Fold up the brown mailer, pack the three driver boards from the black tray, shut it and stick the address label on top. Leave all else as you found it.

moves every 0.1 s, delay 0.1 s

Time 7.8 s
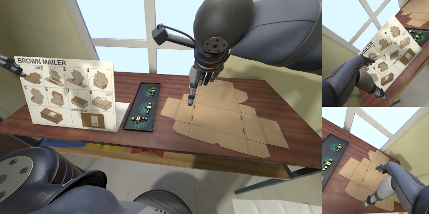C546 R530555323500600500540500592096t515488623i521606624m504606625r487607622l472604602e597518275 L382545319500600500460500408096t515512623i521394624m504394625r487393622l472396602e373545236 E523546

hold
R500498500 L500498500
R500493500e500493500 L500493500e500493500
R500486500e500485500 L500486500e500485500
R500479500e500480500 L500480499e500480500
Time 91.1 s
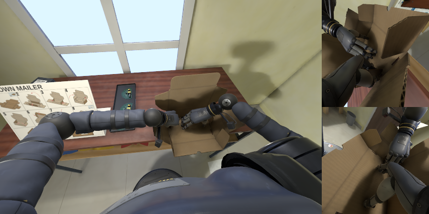C554 R549642320497600502401497489096t515488622i521606624m504607625r488607622l472604602e624594266 L514641324486590541401491486000t514461624i520449626m504450624r488452621l473452608e419583292 E484554

hold
hold
hold
hold
Rm497503501
hold
hold
Rm498502501
hold
hold
hold
hold
Rm498502502
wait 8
R501497498e501498501
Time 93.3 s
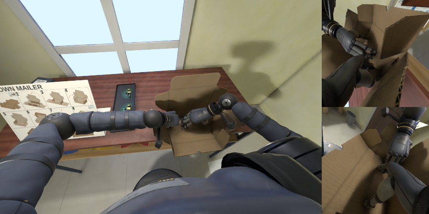C554 R549642320497600502401497489096t515488622i521606624m504607625r488607622l472604602e624594266 L514641324487590541401492486000t514461624i520449626m503450624r488452620l473452608e419583291 E484554

R502478496498501498500t501513504i500492502m499496502r500496500l500497502e506490501
R505463497498501505500t498512502i500484501m501486499r500488500l500491505e509487493
R510459496498500513500t498508501m502487499
R511460496498500517500t499502499i500498499m501491499r500490500l501492504
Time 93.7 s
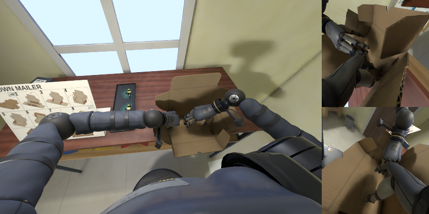C554 R551629317488599499401488490077t516501625i521591626m503596626r488596622l472597606e627590261 L515641323487590541401492487000t515461624i520449626m503451624r488452620l473452608e419583291 E484554

R511462495497500518500t499501500i500499500r500496500l501496501
R510469490497500519500t500503500i500496500m500499500r500497500l500497501
R510478483498501519500t500517500i500489500m500497499
R510488474498501518500t500501500i500499500m500499500
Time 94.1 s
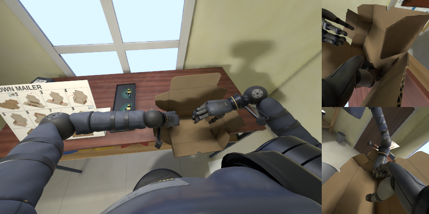C554 R554615312461592497408461491067t515507625i521586625m504592625r488591622l473589609e624595248 L515641323487590541401492487000t515461624i520449626m503451624r488452620l473452608e419583291 E484554

R509496468498501518500i500504500m500498500
R506502464498502518500
R503507462499503518500t500497499
R499517458500504516500
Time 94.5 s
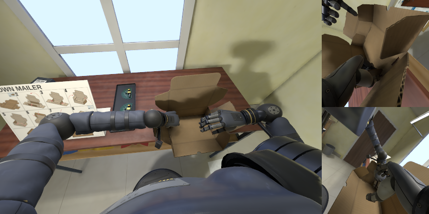C554 R556614296438578498422438495071t515504625i521590625m504590625r488591622l473589609e613603226 L515641324487590541401492487000t515461624i520449626m503451624r488452620l473452608e419583291 E484554

R495525455501505514500
R492529455501506514500e458497445
R490531458502507513500
R484535465503511508500
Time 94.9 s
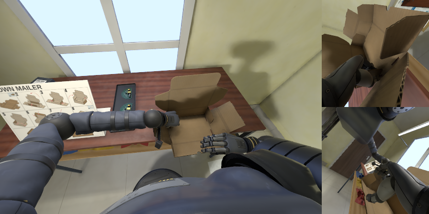C554 R552625277423563507437423500072t515503624i521590625m504590625r488591622l473589609e594602202 L515641324487590541401492486000t515461624i520449626m503451624r488452620l473452608e419583291 E484554

R477539473504514502500
R473542478504515499500e450492471
R472542483504515499500e465487477
R474537492503514499500e482488486
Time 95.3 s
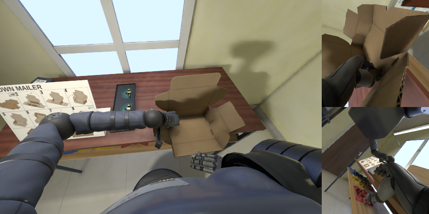C554 R541643267426560529439421509072t515503624i521590625m504590625r488591622l473589609e574599188 L515641324487590541401492487000t515461624i520449626m503451624r488452620l473452608e419583291 E484554

R476531501503513499500e492494493
R480521511502509499500e499501500
R484509517501506499500e505503504
R490495517e511500503
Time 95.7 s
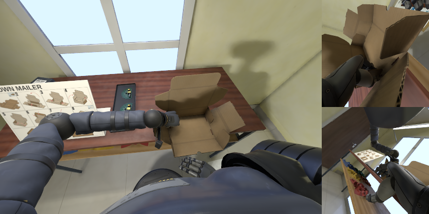C554 R532652270432560542440421515072t515503624i521590625m504590625r488591622l473589609e572598187 L515641324487590541401492487000t515461624i520449626m503451624r488452620l473452608e419583291 E484554

R495485515e511498501
R497482515e508499501
R498482517l500502499e507501503
R498484519l499505498e513502507
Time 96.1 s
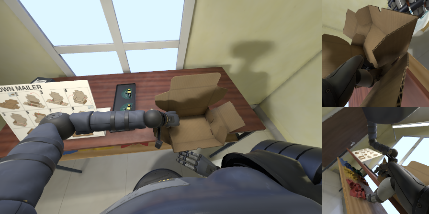C554 R530645276432560542440422515072t515503624i521590625m504590625r488591622l474587610e576597188 L515641324487590541401492486000t515461624i520449626m503451624r488452620l473452608e419583291 E484554

R497487522l498507498e521503511
R497490524l497509497e525506515
R497493523l496509497e524507516 L496517499499500503500
R498497516e514505511 L496517498505500504500
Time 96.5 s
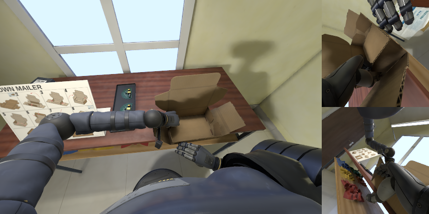C554 R529640285432560542440421515072t515503624i521590625m504590625r488591622l476589609e586599194 L515640324487590542401492487000t515461624i520449626m503451624r488452620l473452608e419583291 E484554

Rl494506498e504502504 L496518497511501505500
Rl493507498 L496519497514502506500
R500501503 L496519497515502506500
Rl493507497 L496519498515501506500e505516492
